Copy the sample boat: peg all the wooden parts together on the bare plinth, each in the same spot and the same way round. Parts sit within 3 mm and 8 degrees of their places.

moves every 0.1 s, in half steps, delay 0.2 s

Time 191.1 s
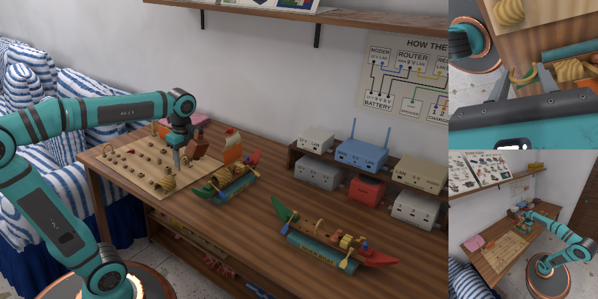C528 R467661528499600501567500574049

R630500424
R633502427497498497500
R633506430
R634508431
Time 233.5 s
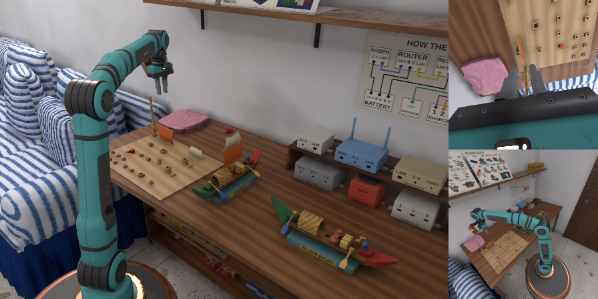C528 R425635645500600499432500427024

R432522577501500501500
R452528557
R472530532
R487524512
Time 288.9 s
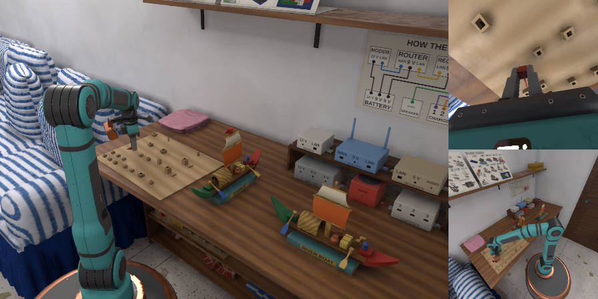C528 R398691614499600500541501409016

R599456400499520497500
R599460396499520497500
R598460396499520497500
R595460394499520497500
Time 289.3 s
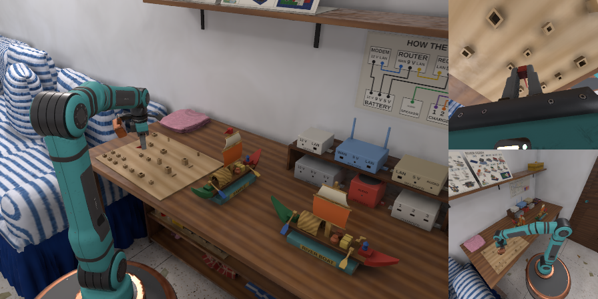C528 R413683600500600501532501405016

R594462392498520499500
R594462392498520499500
R595460393500520498500
R593460392498520498500
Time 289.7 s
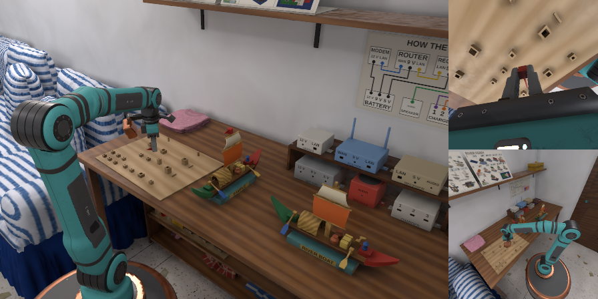C528 R429677583500600501521501402016

R594462390498520498500
R595462393498520498500
R597462393498520498500
R598460394498520498500
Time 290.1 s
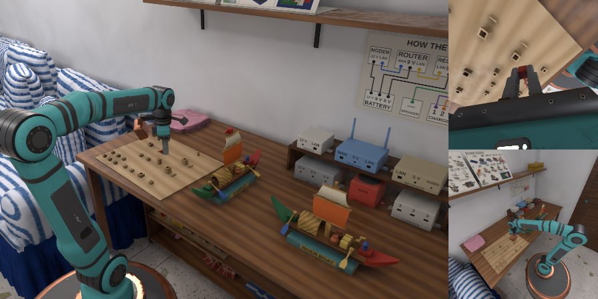C528 R444671566500600501510501401016

R599462396498520498500
R600462397498520498500
R601460399498520498500
R604460402498520498500
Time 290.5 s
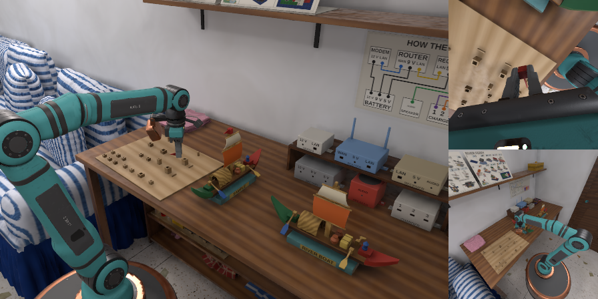C528 R459665550500600501500501400016

R606460403498520498500
R607460406498520498500
R609462409498520498500
R614462411498520498500
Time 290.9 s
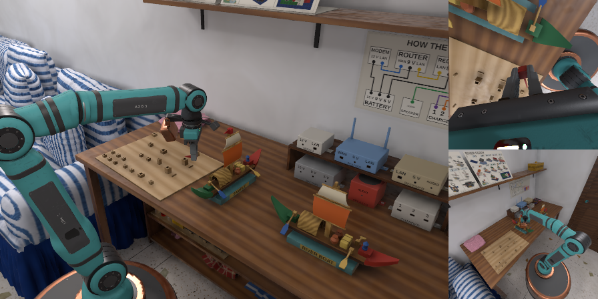C528 R476659535500600501489501401016

R616462413498520498500
R617462416498520498500
R618460418500520498500
R621460420500518498500
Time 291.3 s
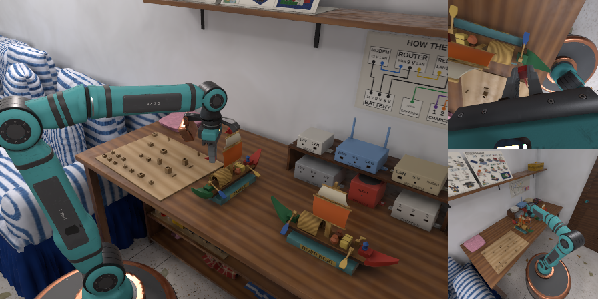C528 R494653521500600500478501402016

R621460420499518498500
R621462422498520499500
R622462423497520499500
R622462425497520499500
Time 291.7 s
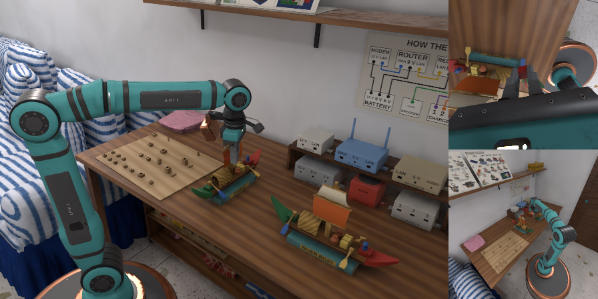C528 R513647508501600501468501405016

R621462425499520498500
R621462426499520498500
R620462425499520498500
R619462425499518498500
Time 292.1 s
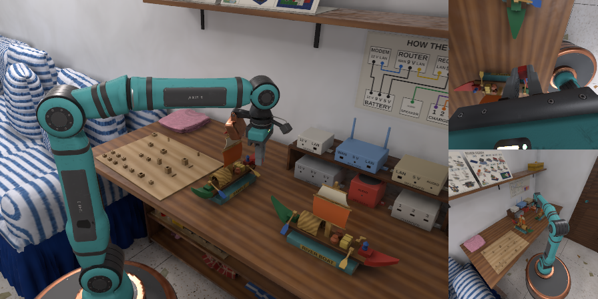C528 R532641496501600500458500409016

R616462424499518498500
R615460423499520498500
R614462422497520499500
R613464421499520498500
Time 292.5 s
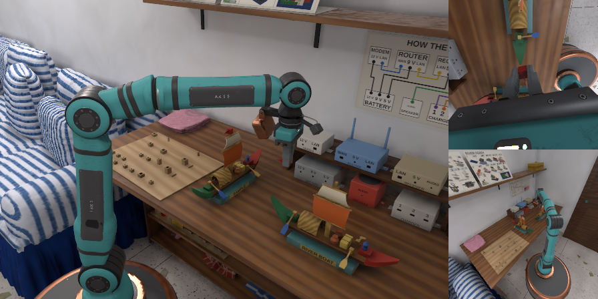C528 R552635484501600500448501414016

R606472421499518498500
R597482425499516498500
R575500440499514498500
R553516457499510498500
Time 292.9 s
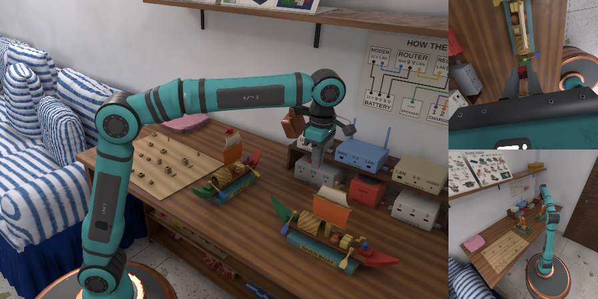C528 R570630472501600500439500420016

R528524475
R511520488
hold
hold
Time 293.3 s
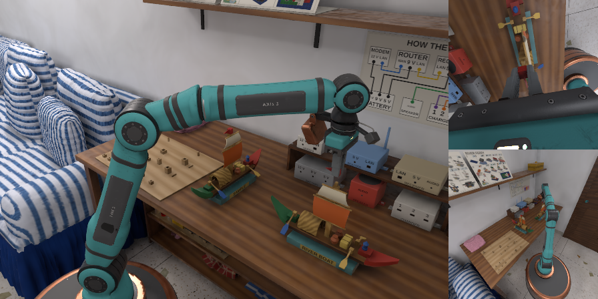C528 R579632465502600499435500424016

R497500500
hold
hold
hold
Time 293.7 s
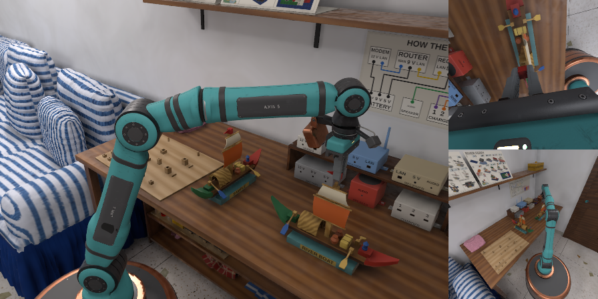C528 R579634465502600499435500424016

hold
hold
R494496502
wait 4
R497504500
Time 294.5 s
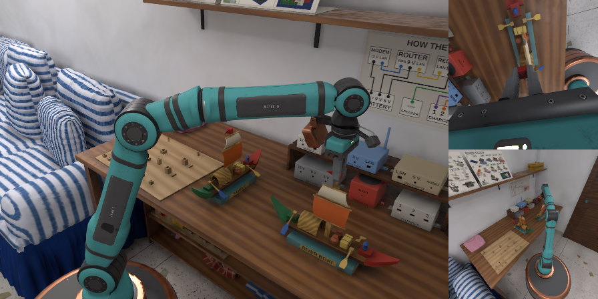C528 R579634465502600499435500424016

R497510500
R497514500
R497512500
R497510500
R497508500
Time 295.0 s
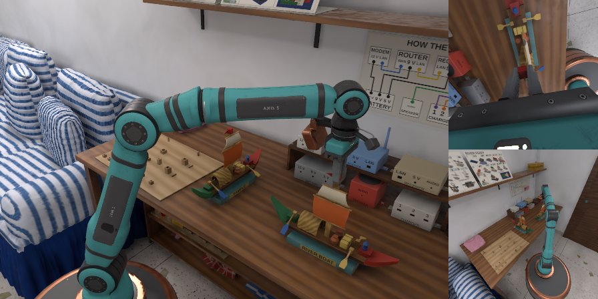C528 R579636465502600499435500424016

R497506500
hold
hold
hold
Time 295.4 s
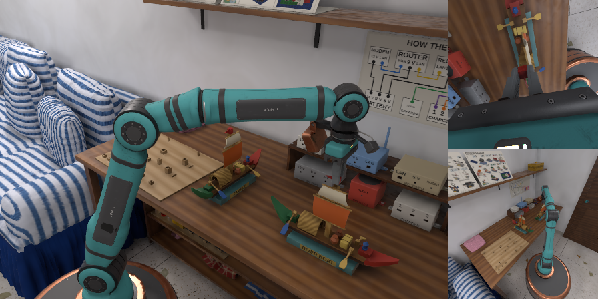C528 R579637465502600499435500424016

hold
R497502500
R497508500
R497512500
R497512500
R497508500
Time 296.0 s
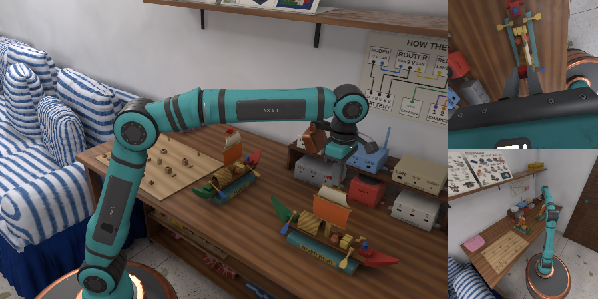C528 R579639465502600499435500424016

hold
hold
R497500500500500500510
R497500500500500500508
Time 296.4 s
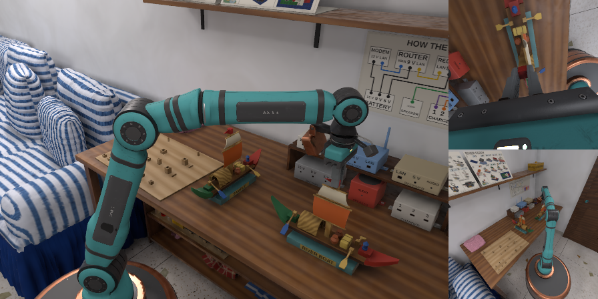C528 R579640465502600499435500424016

hold
hold
hold
hold
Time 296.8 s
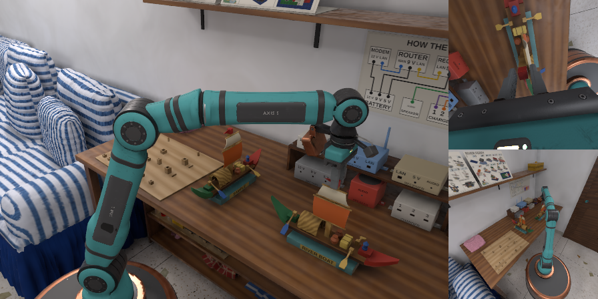C528 R579641465501600499435500424026

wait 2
R497476500
R494458500
R483442504
R465440508
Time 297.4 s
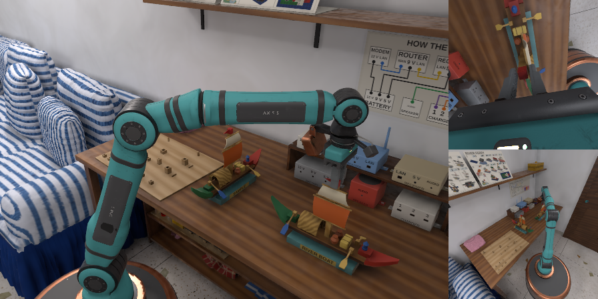C528 R579639465502600499435500424024

R439442515
R413448521
R403458524
R404468523500500500540
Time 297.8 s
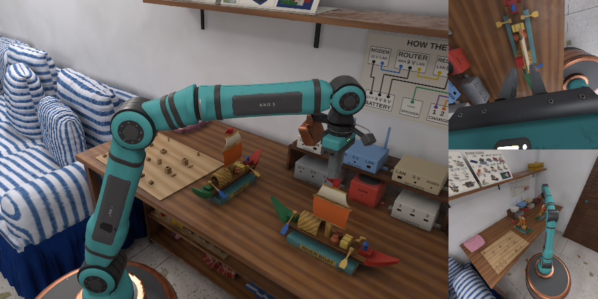C528 R573630466502600499435500424024

R417478520500500500540
R426484518500500500540
R419484521500500500540
R407484523500500500534
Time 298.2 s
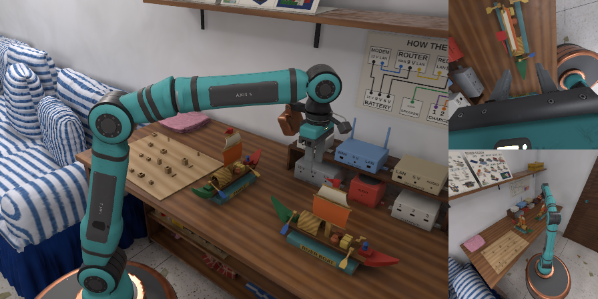C528 R559626470502600499435500424068

R398490525
R398498525
R417512520
R439522514
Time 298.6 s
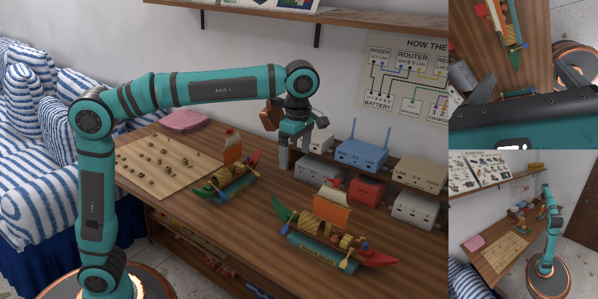C528 R545624474502600499435500424110

R465520508
R483512504
hold
hold
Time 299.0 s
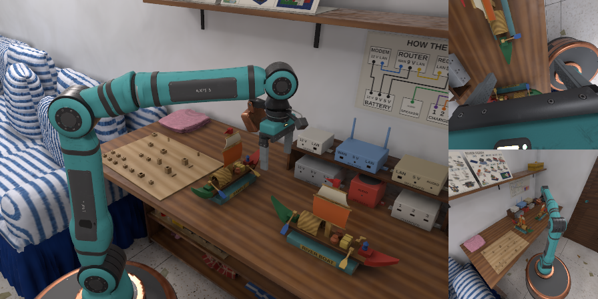C528 R536627476502600499435500424110

hold
hold
hold
hold
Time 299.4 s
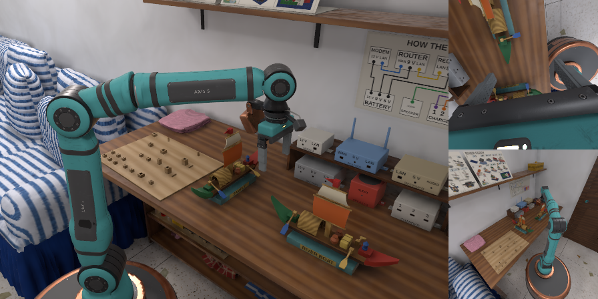C528 R536627476502600499435500424110

hold
hold
hold
hold
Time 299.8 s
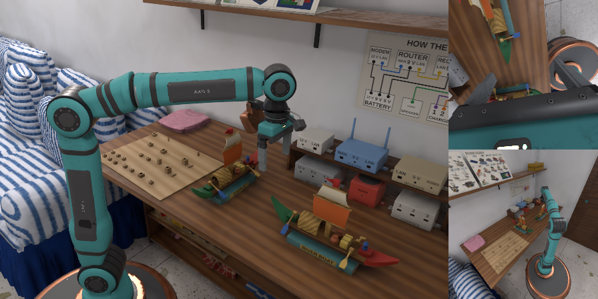C528 R535627476502600499435500424110

done
